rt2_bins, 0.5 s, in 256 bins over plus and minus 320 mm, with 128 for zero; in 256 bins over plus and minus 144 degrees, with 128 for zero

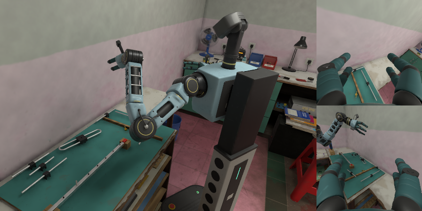R 386 -80 368, 19 98 -7, 98 -18 12, 112, tips 19 -66 131, 19 66 131, -19 66 131, -19 -66 131. L 421 387 459, 92 -16 -36, -3 -94 33, 81, tips 19 48 131, 19 -50 131, -19 -50 131, -19 50 131. Base. Camera -584 862 804, 71 -53 -47, -56 -83 9

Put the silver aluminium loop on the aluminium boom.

0 128 128 128 128 128 128 0 128 128 128 128 128 128 128 128 128 128 128 128 131 159 79 133 138 132 146 128 124 128 128 133 128 128 133 128 128 123 128 128 128 128
